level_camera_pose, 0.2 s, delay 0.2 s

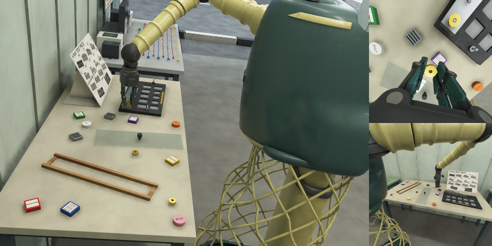R -174 717 1457, 0 100 0, 94 0 34, 25. Base. Camera 835, 6 48 87, 99 -13 0
R457679614500600500594500534025 B500500500

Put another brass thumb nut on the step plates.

R454679640500600500577500564012
